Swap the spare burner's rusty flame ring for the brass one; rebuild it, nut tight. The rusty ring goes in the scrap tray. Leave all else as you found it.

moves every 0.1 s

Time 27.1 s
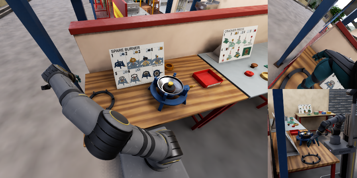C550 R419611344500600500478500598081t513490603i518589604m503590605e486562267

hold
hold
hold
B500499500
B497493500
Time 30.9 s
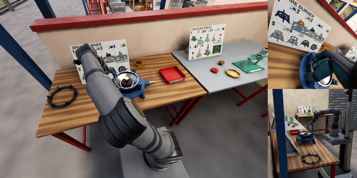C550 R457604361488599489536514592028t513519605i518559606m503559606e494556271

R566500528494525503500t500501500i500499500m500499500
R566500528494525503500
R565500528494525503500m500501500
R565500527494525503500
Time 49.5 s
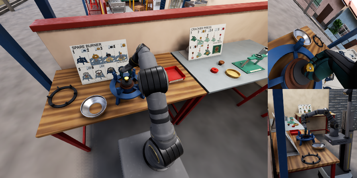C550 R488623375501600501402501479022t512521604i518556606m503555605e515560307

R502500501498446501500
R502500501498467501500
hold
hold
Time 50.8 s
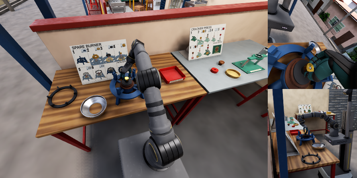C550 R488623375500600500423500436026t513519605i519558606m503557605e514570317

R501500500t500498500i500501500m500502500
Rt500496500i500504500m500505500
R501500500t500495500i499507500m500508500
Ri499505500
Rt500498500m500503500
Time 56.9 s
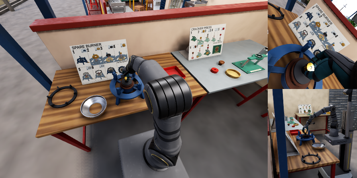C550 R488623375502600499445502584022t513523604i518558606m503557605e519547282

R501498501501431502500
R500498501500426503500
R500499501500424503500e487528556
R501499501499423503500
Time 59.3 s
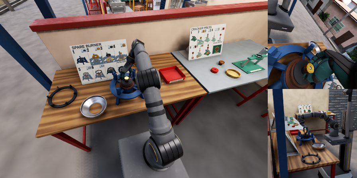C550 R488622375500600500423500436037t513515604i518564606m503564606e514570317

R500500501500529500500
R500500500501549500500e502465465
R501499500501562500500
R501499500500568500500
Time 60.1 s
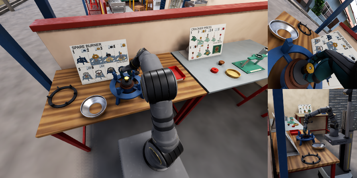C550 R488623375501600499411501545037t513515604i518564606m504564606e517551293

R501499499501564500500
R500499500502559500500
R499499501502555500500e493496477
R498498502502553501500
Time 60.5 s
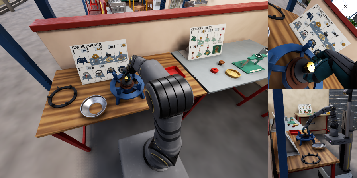C550 R489623374501600498457502590037t513515604i518564606m504564606e519547282

R498498503502553500500
R499497503502558499500e443515483
R500496503502564498500
R499495503503568498500
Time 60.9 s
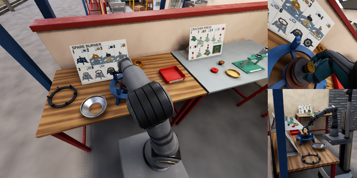C550 R489624375499600497516503599037t513515604i518564606m504564606e506550278

R499494502503570498500
R499496501502571498500
R499499500500571498500
R499501500500571498500
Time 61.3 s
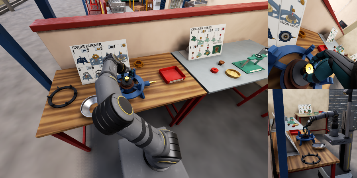C550 R489622376498600500579501561037t513515604i518564606m504564606e485564281

R499502500499566498500
R500502499499548498500
hold
hold
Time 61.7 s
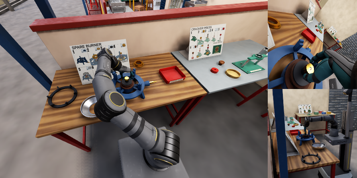C550 R488622375500600501600500508037t513515604i518564606m504564606e480576293

R501501500499504500500
hold
hold
hold
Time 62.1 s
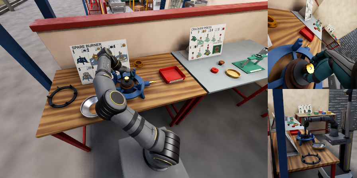C550 R488623375500600500600500505037t513515604i518564606m504564606e480577295

R501499500t500504500i500495499m500496499
Rt500506500i500493499m500494499
hold
Rt500505500i500496500m500496500
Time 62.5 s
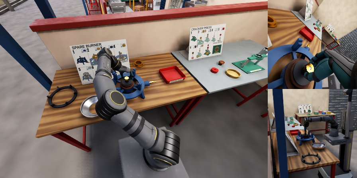C550 R488622375500600500600500505027t513519604i518558605m504559605e480577295

Rt500499500i500501500m500496500
Rm500496500
Rm500496500
Rt500505499i499497500m499500500
Rt501510498i499494499m500499499
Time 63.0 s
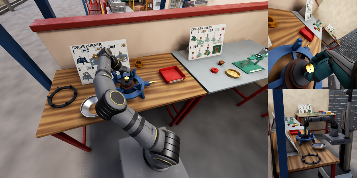C550 R488622375500600500600500505027t513519604i518559605m504556605e480577295

Rt501511498m500498499
R501500500500495500500i500494499m500497499
R501499501500477500500t501511498i500493499m500496499
R501499501500457501500t501513497i500491498
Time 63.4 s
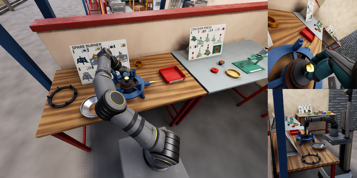C550 R488622375500600500599500511024t513521604i518558605m503556605e480576293

R501499500500441501500t501514497
R501499500500433500500t501516496i500490497m500494498
R501500500500430500500t501517496i500489497
R501500500501429500500t501519495i499488497
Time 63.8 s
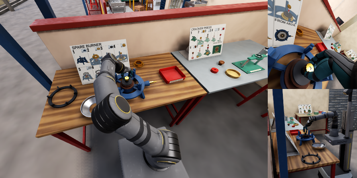C550 R489622375500600499573501569023t513521605i518557605m503555605e487562280

R500500500501429500500t501521494i499487496m501494498
R500501500500430500500t501521493
R500501500500434500500
R500500500501439501500
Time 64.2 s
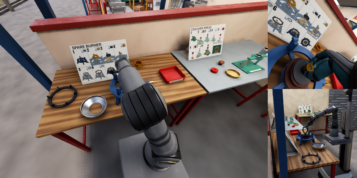C550 R488623375500600498506502600022t513522604i518557605m503555605e508549279

R501499500501443501500
R501499500501445501500
R501499500501445501500
R500499501501441501500t500518494i499485495m500492497
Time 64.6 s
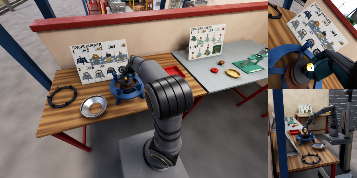C550 R488623375502600499449502586022t514523604i518558605m503556605e519547283

R500499501501436502500
R500499501500432503500e488519545
R500499501500429503500
R500499501499428502500
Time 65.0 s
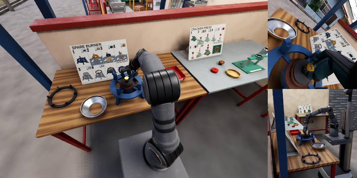C550 R488622375502600500406502534022t513522604i518558605m503556605e517552294

R500499501499428502500
R501499501499428501500
R501499500498431501500t499520494i500486496m501494498
R502499500498448501500
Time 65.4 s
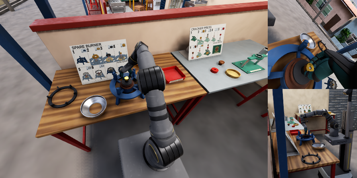C550 R488622375501600501409502459022t514521604i518557605m503555605e515563311

R502499500498469501500
hold
hold
Rt499514496i499490497m501495498
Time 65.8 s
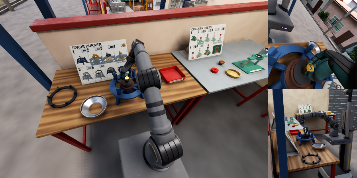C550 R488622375500600500423500436022t512522604i519557605m503555605e514569317

Ri499491498
Rt499511498i499493499m501496499
Rt500504499i499497499m500498499
Rt501500500i500500499m499500500
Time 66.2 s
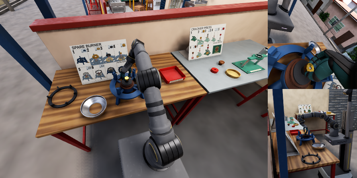C550 R488622375500600500423500436024t512521604i518558605m503556605e514570317

Rt500499500i500501500m499501500
Rt500498500i500501500m500502500
Rt500498500i500502500m500502500
Rt500495500i500504500m500506500
R500500500i500506500m500506500
Ri500504500
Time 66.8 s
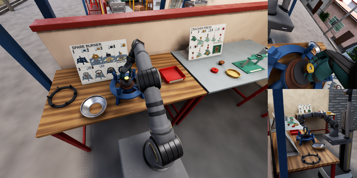C550 R488622375500600500423500436034t512516604i519563605m503562605e514570317

Ri499501500
R500500500500502500500
R500500500500519500500
R500499500500539500500e502471473
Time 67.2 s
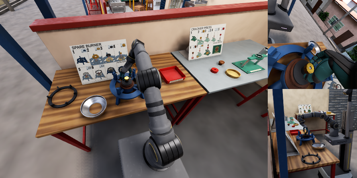C550 R488622375500600500420500440037t512515604i518564605m503564605e514569316

R501499500500556500500
R501499500500565500500
R502499500500569501500
R502499500501571501500
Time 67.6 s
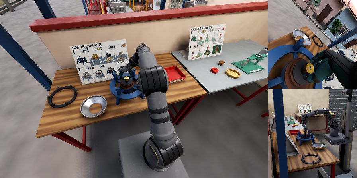C550 R488623375501600499400501498037t512515604i518564605m503564605e516557303

R502499499501571500500
R502499499500571500500
R501499499500566500500
R501499500501561500500
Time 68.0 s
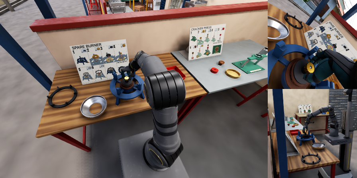C550 R489623375501600498426502567037t512515604i518564605m503564605e519549288

R499499501502557500500
R498499502502554500500e488498480
R498498502502553500500
R498498503502556500500e457509484
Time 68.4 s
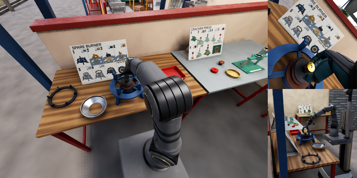C550 R488623374500600497477502597037t512515604i518564605m503564605e517547281

R500497503502561499500
R500495503503566498500
R500494502503569497500
R499495502502571497500
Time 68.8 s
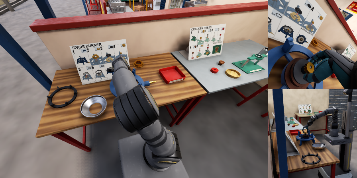C550 R489623375498600498542502591037t512515604i518564605m503564605e499554278

R499497501501571498500
R499500500500571498500
R499501500500571498500
R499502499499558498500
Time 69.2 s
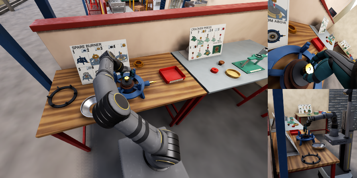C550 R489622376499600501593501536037t512515604i518564605m503564605e483569287

R499503499499537499500
R500502499
hold
hold
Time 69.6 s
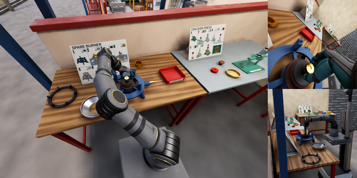C550 R488622375500600500600500505037t512515604i518564605m503564605e482575295

hold
Rt501501500m501499500
Rt501506500i500495500m501495500
hold
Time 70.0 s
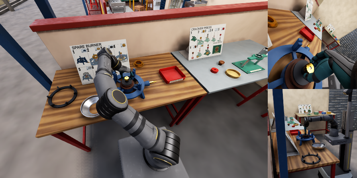C550 R488622375500600500600500505032t513517604i518562605m504562605e482575295

Rt500505500i500495500m500495500
Rt500504500i500495500m500495500
Rt500499500i500495500m500495500
Ri500501500m500494500
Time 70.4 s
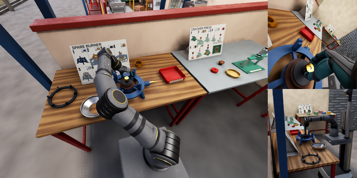C550 R488622375500600500600500505026t513519605i518558606m504557606e482575295

Rt500506499i500497499m500499499
Rt501515497i500492498m500497498
Rt501520495i500488497m500496498
Rt501515496i500491498
R501499500500487500500t501515496i499490497m500494498
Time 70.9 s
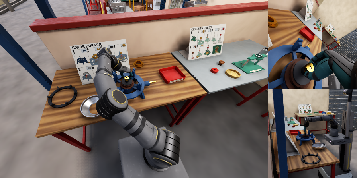C550 R488622375500600500600500505023t513522604i518558605m504557605e482575295

R501499501500467500500t502515496
R502499500500448500500i499489497
R501499500500436500500t502516495e521457452
R501499500500431500500
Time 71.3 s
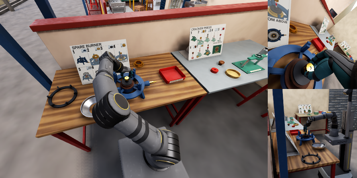C550 R488622375500600500584501554023t513521605i517557605m503556605e484567285

R501499500500430500500t501519494i500488497m500494498
R501500500501429500500t501521493i500487496
R501501500501429500500
R500501500501432500500
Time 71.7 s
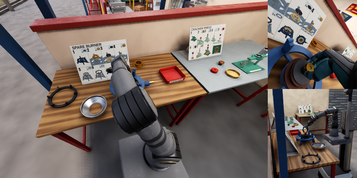C550 R488623375500600499524501597022t514522604i518557605m503556605e501553277

R500500500501438501500m501494498
R500499500501443501500
R501499501501445501500
R501498501501445500500
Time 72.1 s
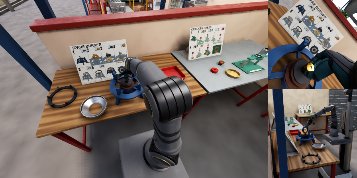C550 R488623375501600499463501593022t514523604i518558605m504556605e518547281

R500498501501442501500t500519494i499485496e510505524
R500499501500437502500
R500499501500433502500
R500499501500430503500
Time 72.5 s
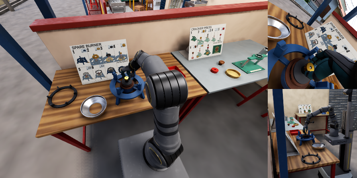C550 R488622375502600500414502551022t513523604i517558605m504557606e520549289

R500499501500429503500
R500499501499428502500
R500499501499428502500
R500499500499428501500
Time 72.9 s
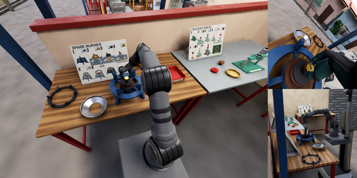C550 R488622375501600501403501477022t513522604i517557605m504556605e518558305

R501499500498438501500
R501499500498459501500
hold
hold
